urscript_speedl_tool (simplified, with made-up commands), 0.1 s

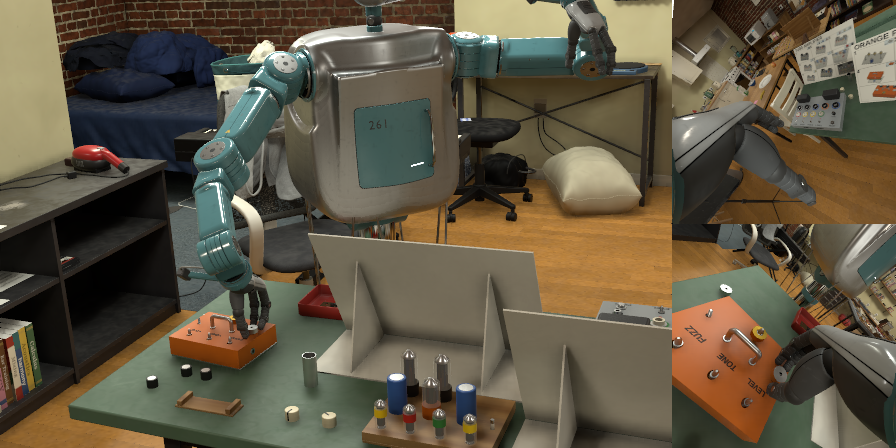R -213 746 1667, -1 100 0, 44 0 90, 30, tips 15 25 124, 24 69 126, 6 69 125. L 515 315 1960, 0 100 0, -41 0 91, 96, tips 15 12 123, 21 -106 124, 4 -106 125. Base. Camera 807, -2 31 95, 100 6 0

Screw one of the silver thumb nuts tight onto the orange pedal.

right: speedl(in_tool([0.000, 0.000, 0.000, -0.02, -0.01, 0.08]), a=5)
right: rq_move(194)
right: set_thumb([-0.002, 0.057, 0.000])
right: set_index([0.000, -0.060, 0.000])
right: set_middle([0.000, -0.041, 0.010])
left: speedl(in_tool([0.000, 0.000, 0.000, 0.00, 0.00, 0.00]), a=5)
left: rq_move(0)
left: set_thumb([0.000, 0.000, 0.000])
left: set_index([0.000, 0.000, 0.000])
left: set_middle([0.000, 0.000, 0.000])
set_base([0.000, 0.000, 0.00])
